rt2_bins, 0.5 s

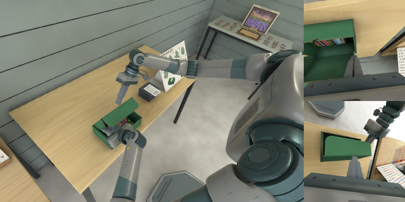R 653 32 242, 4 50 -87, 8 86 50, 0. L 638 158 136, 83 -7 -56, 7 100 -2, 2. Base. Camera 252 479 910, 29 -62 -73, -82 -55 14

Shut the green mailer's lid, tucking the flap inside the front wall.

0 128 128 126 128 128 128 255 128 127 128 128 129 129 215 128 128 128
